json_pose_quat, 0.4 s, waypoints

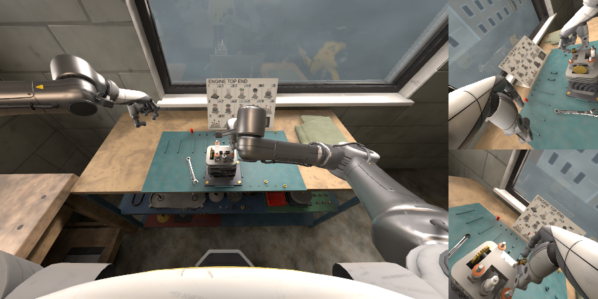R 553 -28 209, 3 4 -100, 99 16 4, 8, tips 17 34 122, 18 69 124, 7 47 74, -11 44 66. L 581 288 296, 0 0 -100, -81 58 0, 13, tips 16 -30 123, 18 -72 124, 7 -47 80, -11 -44 71. Base. Head 0 50. Camera 133 2 668, 64 0 -77, 0 -100 0
{"right": {"position": [0.553, -0.028, 0.209], "rotation": [0.003, -0.649, -0.760, -0.026], "gripper": 0.008, "thumb": [0.017, 0.034, 0.122], "index": [0.018, 0.069, 0.124], "middle": [0.007, 0.047, 0.074], "ring": [-0.011, 0.044, 0.066]}, "left": {"position": [0.581, 0.288, 0.296], "rotation": [0.002, 0.457, -0.889, 0.000], "gripper": 0.013, "thumb": [0.016, -0.030, 0.123], "index": [0.018, -0.072, 0.124], "middle": [0.007, -0.047, 0.080], "ring": [-0.011, -0.044, 0.071]}, "base": [0.000, 0.000, 0.000], "head": [-0.002, 0.873]}

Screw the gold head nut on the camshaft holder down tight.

{"right": {"position": [0.555, -0.029, 0.210], "rotation": [0.009, -0.255, -0.967, -0.018], "thumb": [0.017, 0.033, 0.123], "index": [0.018, 0.069, 0.123], "middle": [0.007, 0.047, 0.079], "ring": [-0.011, 0.043, 0.071]}, "left": {"position": [0.581, 0.286, 0.297]}}
